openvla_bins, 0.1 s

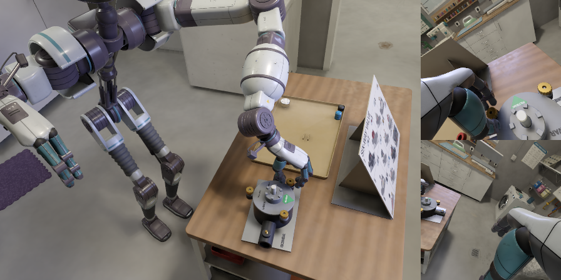R -346 48 733, 12 71 69, 76 38 -52, 119, tips 21 -14 152, 30 130 154, 6 130 155. L 265 132 1080, 10 72 69, -97 -8 23, 30, tips 22 -33 154, 34 -83 154, 9 -83 155. Base. Camera 1795, -12 -71 -69

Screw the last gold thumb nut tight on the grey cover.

128 128 128 128 128 128 255 128 128 128 128 128 128 128 128 128 129 128 127 123 99 100 64 128 128 128 128 128 128 128 128 128 128 128 128
